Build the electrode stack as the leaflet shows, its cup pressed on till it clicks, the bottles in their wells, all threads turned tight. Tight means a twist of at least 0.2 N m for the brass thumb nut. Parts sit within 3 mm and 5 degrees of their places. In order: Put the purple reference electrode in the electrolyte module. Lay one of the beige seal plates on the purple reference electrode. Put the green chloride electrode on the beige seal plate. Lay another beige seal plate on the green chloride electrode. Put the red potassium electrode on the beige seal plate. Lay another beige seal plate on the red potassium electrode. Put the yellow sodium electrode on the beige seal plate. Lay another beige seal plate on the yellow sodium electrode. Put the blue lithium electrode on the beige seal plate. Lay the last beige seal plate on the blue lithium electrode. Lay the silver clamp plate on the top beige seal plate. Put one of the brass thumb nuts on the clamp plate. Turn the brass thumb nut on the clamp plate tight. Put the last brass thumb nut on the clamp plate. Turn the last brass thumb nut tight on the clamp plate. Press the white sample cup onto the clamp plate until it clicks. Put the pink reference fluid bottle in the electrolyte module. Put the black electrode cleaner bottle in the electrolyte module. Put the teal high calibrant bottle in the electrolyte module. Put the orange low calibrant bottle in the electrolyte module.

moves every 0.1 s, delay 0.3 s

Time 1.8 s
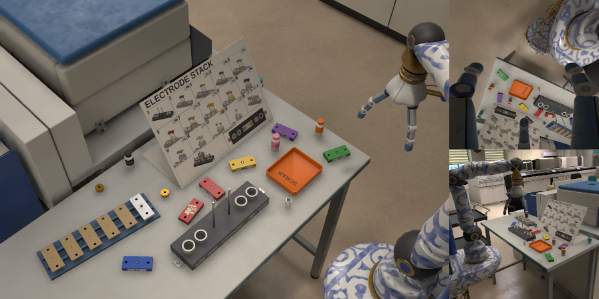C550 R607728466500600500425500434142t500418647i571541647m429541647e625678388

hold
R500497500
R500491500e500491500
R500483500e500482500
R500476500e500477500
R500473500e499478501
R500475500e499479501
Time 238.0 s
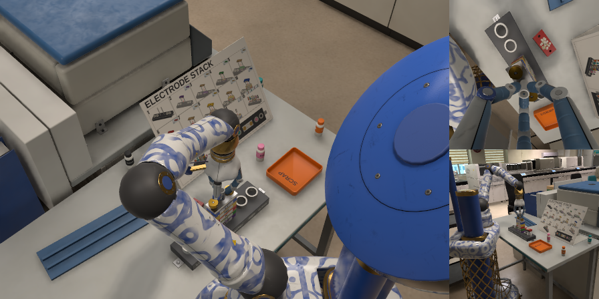C550 R499770442498600499526502597013t500485646i513507646m488507646e470675375

R500502500t500513492i483490489m516491490
R500504500t500514493i482490489m517490490
R500504500
R500504500
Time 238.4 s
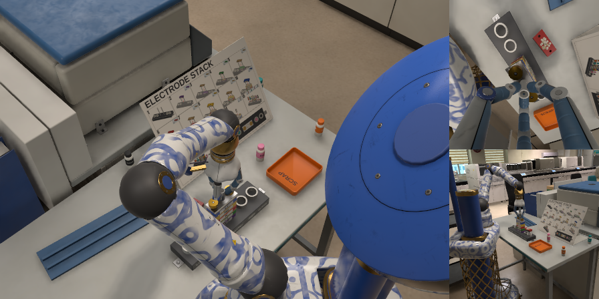C550 R499770442498600499526502597012t500486646i512507646m488507646e470675375

R500506500
R500508500
R500509500
R500509500m517490489
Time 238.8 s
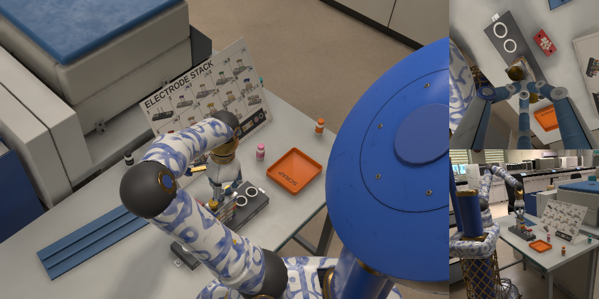C550 R500771442498600499526501597011t500486645i512507646m488507646e470675376

R500499500
hold
hold
hold
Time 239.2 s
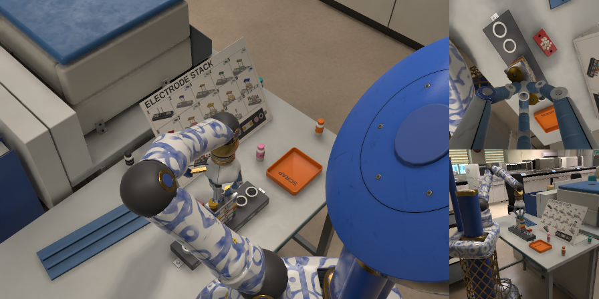C550 R500772442498600499526502596011t500486646i512506645m489506645e470675376

hold
R500500500
R500499500
R500498500
R500498500
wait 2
R500499500t500507497i491495495m509495495
R500500500t500500499i499500500m501500500
Rt500499500i501500500m499500500
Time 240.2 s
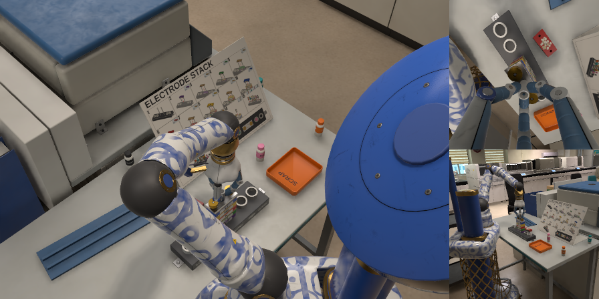C550 R500771442498600499526502596013t500485646i513507646m488507646e470675376

Rt500499500i501501500m499501500
Rt500498500i502501500m499501500
Rt500498500m498501500
Rt500497500i503502500m497502500
hold
R500498500
R501486501t500494500i505503500m494504501
R503474505500499500500t500494500
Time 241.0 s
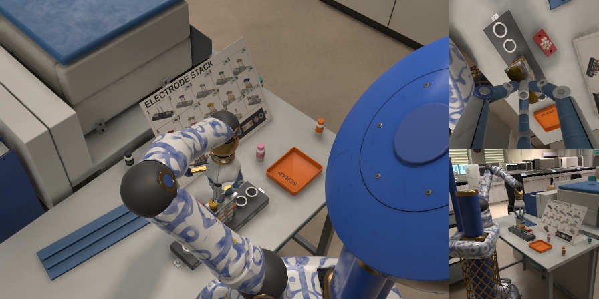C550 R500771442498600499526502597020t500481646i516509646m485509646e470675376

R511471520500493500500t500496500
R519476536500487500500e517492530
R524486547500483500500e519495544
R525496550501482500500e518501549
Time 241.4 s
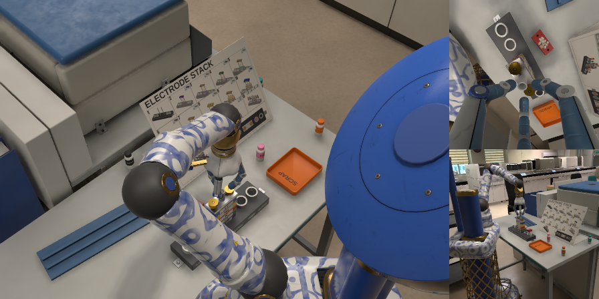C550 R500764444498600499525501597032t500475646i520511646m480512646e471674374

R525506551501482500500e516508552
R525513550502482499500e514514552
R524518549502482500500e513518550
R523522548502482500500e514522549
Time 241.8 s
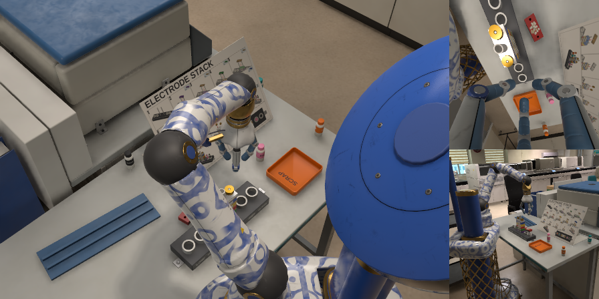C550 R510760463498600498501502600033t500475646i521512646m479513647e479672391

R523525547502482500500e515526547
R522527546502482500500
R521530544502482500500
R520532540502483499500
